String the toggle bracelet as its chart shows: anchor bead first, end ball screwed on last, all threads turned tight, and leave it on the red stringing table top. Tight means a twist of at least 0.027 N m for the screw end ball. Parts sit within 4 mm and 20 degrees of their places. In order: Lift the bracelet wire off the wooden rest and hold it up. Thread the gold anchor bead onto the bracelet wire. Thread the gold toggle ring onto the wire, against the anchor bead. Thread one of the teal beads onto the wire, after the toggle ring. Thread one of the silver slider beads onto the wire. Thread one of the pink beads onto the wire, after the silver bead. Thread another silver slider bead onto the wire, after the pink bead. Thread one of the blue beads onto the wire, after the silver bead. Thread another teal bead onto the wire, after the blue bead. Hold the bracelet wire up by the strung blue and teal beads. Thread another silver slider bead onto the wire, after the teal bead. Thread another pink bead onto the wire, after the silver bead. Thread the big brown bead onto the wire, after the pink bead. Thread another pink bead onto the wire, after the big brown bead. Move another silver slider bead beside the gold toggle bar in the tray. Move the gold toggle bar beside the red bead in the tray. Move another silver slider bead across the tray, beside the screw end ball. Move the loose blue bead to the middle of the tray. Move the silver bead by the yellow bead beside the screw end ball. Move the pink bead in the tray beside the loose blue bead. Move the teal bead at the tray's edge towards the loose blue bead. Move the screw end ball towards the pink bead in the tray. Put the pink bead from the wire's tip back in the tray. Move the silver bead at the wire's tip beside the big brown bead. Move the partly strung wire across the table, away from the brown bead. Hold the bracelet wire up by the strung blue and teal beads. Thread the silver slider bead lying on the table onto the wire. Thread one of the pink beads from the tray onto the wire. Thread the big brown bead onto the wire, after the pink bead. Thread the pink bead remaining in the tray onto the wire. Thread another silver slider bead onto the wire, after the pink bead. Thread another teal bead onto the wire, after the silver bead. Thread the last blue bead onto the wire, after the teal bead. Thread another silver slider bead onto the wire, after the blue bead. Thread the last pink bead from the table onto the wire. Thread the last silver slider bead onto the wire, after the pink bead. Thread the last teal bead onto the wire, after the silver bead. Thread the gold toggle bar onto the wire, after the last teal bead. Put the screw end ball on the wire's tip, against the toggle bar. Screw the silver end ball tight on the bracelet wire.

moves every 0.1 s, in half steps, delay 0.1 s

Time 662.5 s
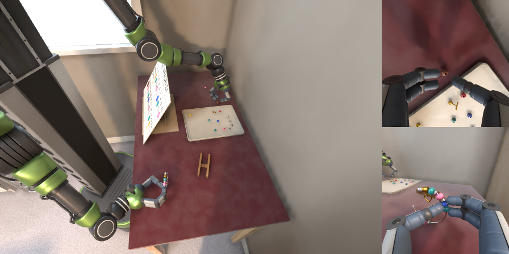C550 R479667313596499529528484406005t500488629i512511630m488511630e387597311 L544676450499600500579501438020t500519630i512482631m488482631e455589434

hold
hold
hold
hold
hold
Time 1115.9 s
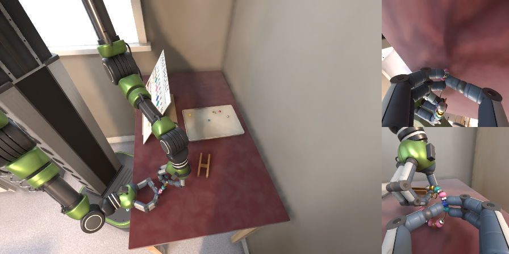C550 R473670308600502507507496400005t500489629i512510630m488511630e379598316 L479675322457590493584537459000t500509629i512490631m488495630e435593397

hold
hold
hold
hold
hold
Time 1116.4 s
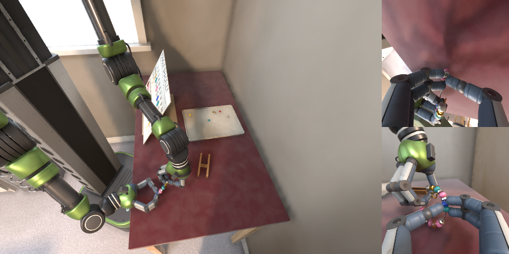C550 R473670308600502507507496400005t500489629i512510630m488511630e379598316 L479675322457590493584537459000t500509629i512490631m488495630e435593397

hold
hold
hold
hold
Rt500504498i500497499m500494497
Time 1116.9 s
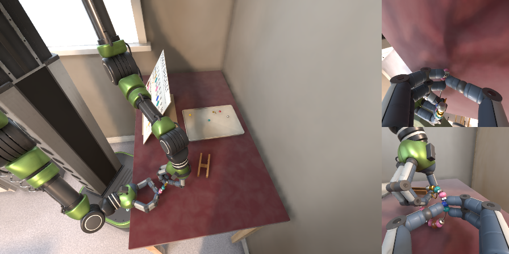C550 R473670308600502507507496400005t500489629i512510630m488511630e379598316 L479675322457590493584537459000t500509629i512490631m488495630e435593397

hold
Lt500498499i500504498
Lt500499500i500501499
Lt500501500i500499500m500499500
Lt500502500i500498500m500498500
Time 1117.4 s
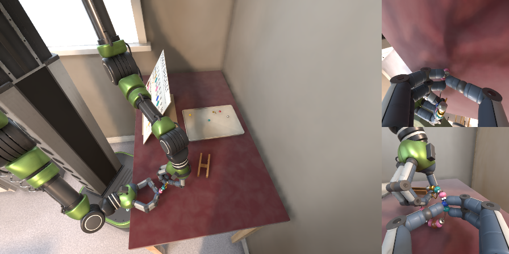C550 R473670308600502507507496400004t500489629i512510631m488511630e379598316 L479675322457590493584537459000t500509629i512490631m488494630e435593397

Lt500504500i500496500m500496500
Lt500507500i500493500m500491500
Li500495500m500491501
Lt500505500
hold
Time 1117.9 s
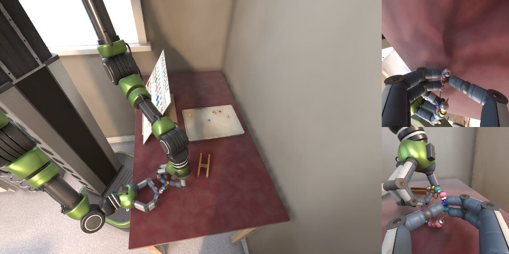C550 R473670308600502507507496400004t500489629i512509631m488511630e379598316 L479675322457590493584537459013t500516629i512484631m488486630e435593397

hold
Lm500499500
L500496503
L501494502
L505486503
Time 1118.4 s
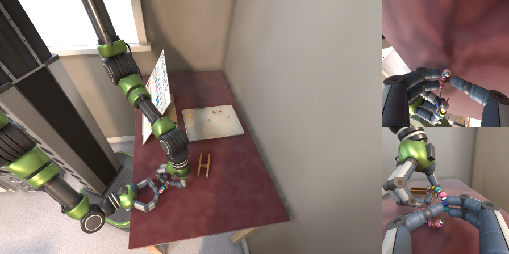C550 R473670308600502507507496400004t500489629i512509631m488511630e379598316 L479675322457590493584537459017t500517629i512484631m488484630e435593397

L508478504500498500500i500499500m500499500
L512474506506482501500
L513478510511464501500
L522480518517446502500
L531482526520434499500
